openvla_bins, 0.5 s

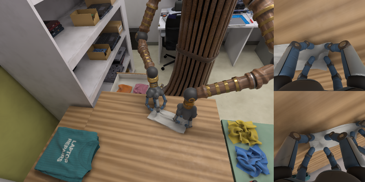R 152 131 1052, 17 92 35, 7 35 -94, 53, tips 0 -36 178, 37 0 179, -1 37 179, -37 0 179. L 332 207 977, 12 66 74, 97 -24 6, 55, tips 0 37 179, 38 0 179, 0 -37 179, -37 0 179. Base. Camera 1699, -11 -66 -74

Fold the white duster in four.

126 118 118 128 128 128 77 128 126 129 128 128 128 128 128 128 128 128 128 127 122 121 128 128 128 72 128 128 129 127 128 128 129 128 128 128 128 128 128 128 128
